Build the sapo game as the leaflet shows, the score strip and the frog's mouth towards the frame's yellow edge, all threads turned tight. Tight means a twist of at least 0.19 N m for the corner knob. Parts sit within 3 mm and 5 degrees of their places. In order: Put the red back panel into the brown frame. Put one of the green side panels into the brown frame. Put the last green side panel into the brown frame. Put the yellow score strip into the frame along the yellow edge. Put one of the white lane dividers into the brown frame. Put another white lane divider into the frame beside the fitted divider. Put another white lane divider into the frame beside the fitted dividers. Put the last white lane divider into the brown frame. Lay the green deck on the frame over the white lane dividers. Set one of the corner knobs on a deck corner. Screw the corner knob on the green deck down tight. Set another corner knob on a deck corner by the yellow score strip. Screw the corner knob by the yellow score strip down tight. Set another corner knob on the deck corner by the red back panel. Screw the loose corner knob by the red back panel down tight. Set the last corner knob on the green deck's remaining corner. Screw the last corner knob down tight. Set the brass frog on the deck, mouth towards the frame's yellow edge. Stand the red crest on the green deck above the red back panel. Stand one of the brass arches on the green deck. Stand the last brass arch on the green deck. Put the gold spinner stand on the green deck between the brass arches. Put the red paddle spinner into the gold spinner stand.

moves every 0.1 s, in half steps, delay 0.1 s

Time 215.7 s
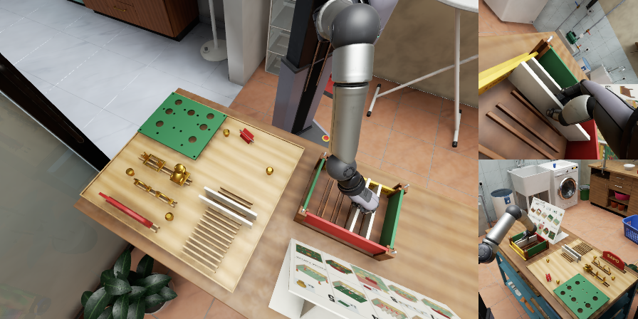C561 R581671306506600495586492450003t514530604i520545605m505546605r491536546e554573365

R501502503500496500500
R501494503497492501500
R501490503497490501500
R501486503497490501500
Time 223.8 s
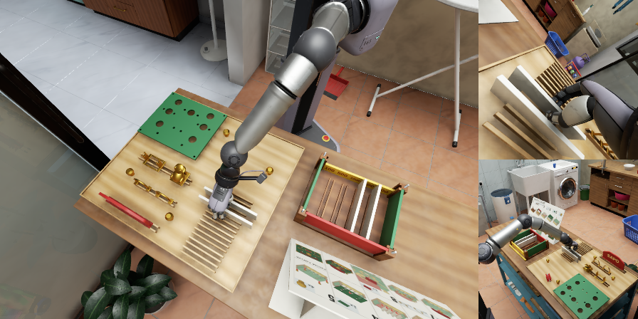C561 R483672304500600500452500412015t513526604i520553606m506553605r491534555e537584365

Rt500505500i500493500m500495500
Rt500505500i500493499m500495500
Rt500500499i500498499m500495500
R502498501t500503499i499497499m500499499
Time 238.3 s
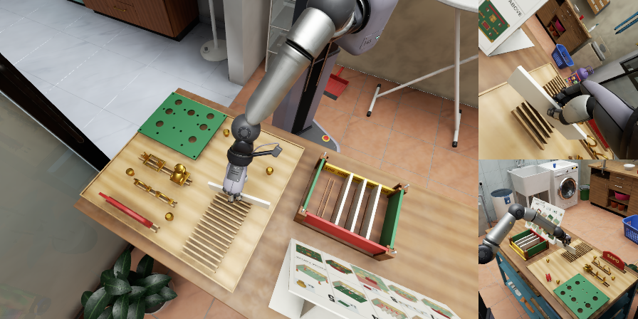C561 R495655311500600500468500405003t512532604i520547605m505548605r491535549e541565373

R589442509500448500500
R589444509500446500500
R589446509500448500500
R589450509500448500500
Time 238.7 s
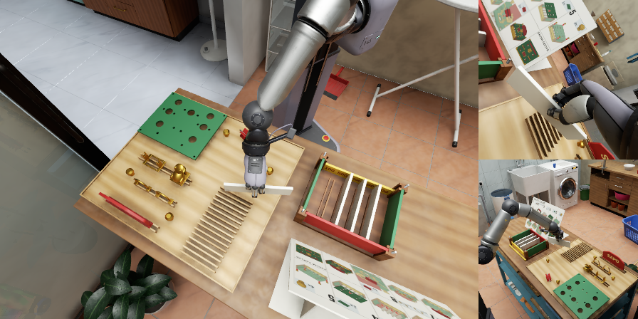C561 R508646313500600500495500400003t512532604i520547605m505548605r491536547e546557378

R589464509500448500500
R589478509500446500500
R589490509500446500500
R589496509501446498500e510494506
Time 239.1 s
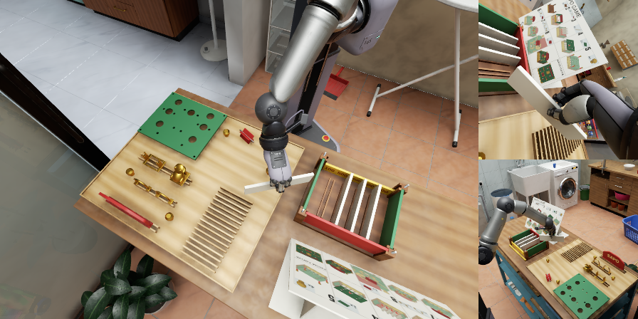C561 R522641314499600500524500403003t512532604i520547605m505548605r491536547e549552383

R590496507501448498500
R589498509500448500500
R591498510500448500500
R589498509500446500500
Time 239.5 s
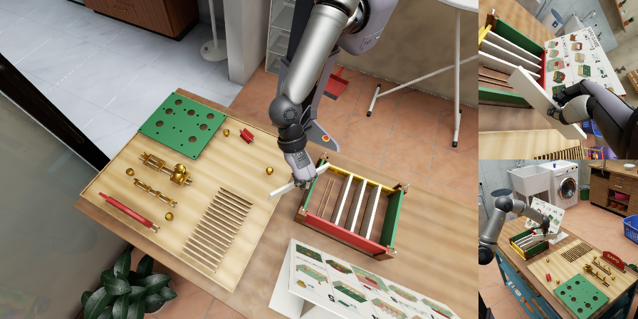C561 R536641315500600500550500413003t512532604i520547605m505548605r491536547e551551384

R589498509500446500500
R589498509500446500500e516502491
R589498509501448498500t501516494i498491496e520504488
R587500508501448498500e520506486
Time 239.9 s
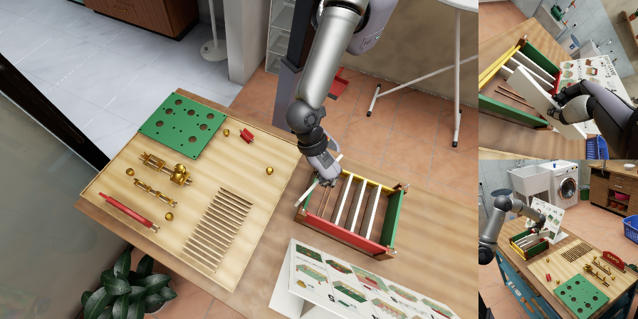C561 R549641316499600500573500431003t512532604i520547605m505548605r491536547e552551384

R579516507500454500500e514514482
R566536506498460499500e506520474
R545550505498474499500e494526472
R525556503
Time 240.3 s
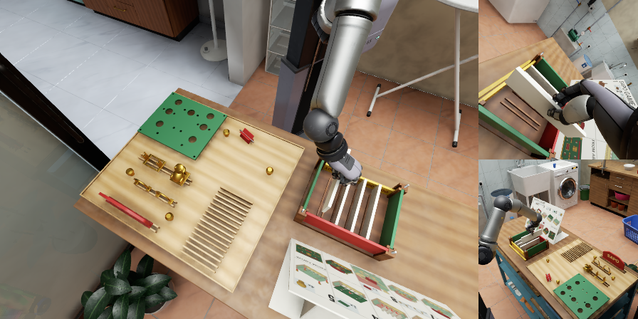C561 R561644317500600500587500451003t511532604i520547605m505548605r491536547e555552381

R509542504
hold
R503508503
hold
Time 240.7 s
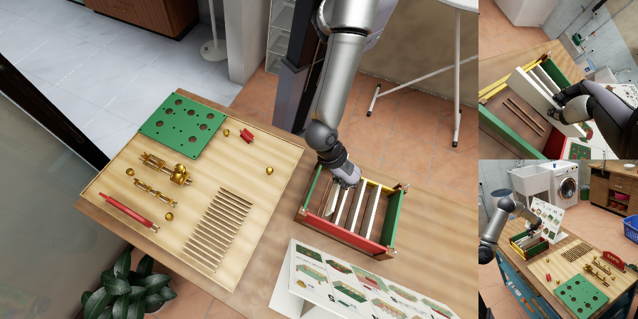C561 R563651317500600499589500454003t511532604i520547605m505548605r491536547e553556378

hold
hold
R499514502499504497500
R499530502497508497500
R497548501495508496500
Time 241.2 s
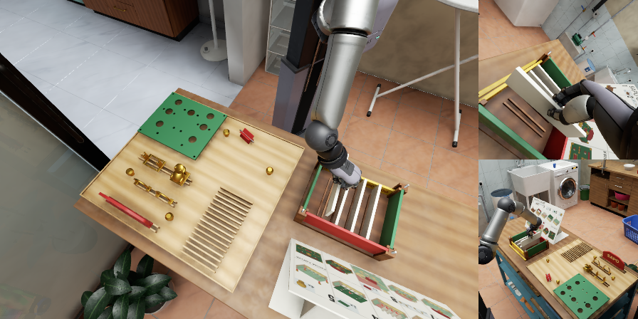C561 R563651317500600499589499454003t511532604i520547605m505548605r491536547e553556377

R496556499494508498500
R497558497
R498556499e475536477
R500548500498502499500e482534480
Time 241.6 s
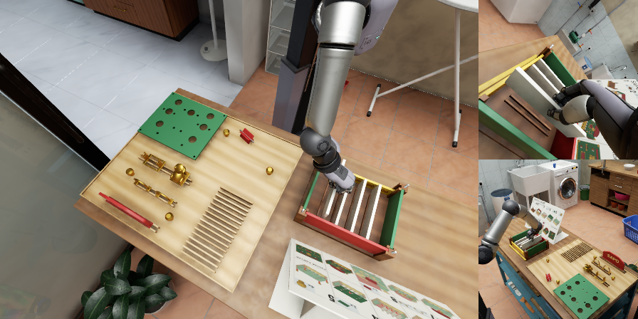C561 R562659317502600497587497450003t511532604i520547605m505548605r491536547e548560375

R499540502
R501526503
Rt503516494m500491496
R502504501
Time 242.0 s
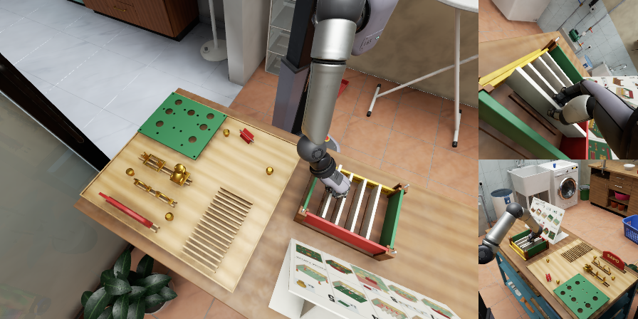C561 R562667317502600496586496450003t511532604i520547605m505548605r491536547e545565372

hold
hold
hold
R499500502499498502500
R500504500499496502500
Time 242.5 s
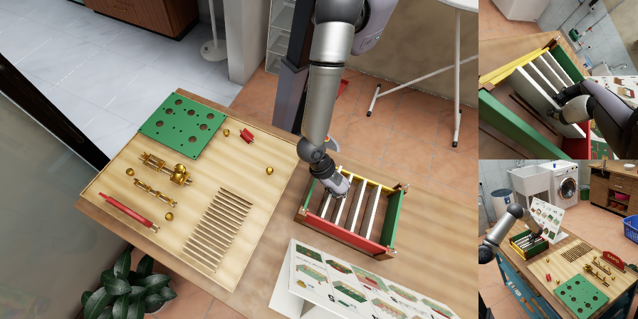C561 R562667316502600496586496450003t512531604i520547605m505547605r491536547e545565372

R500510500
R502516501
R502518501
R500516500503500499500
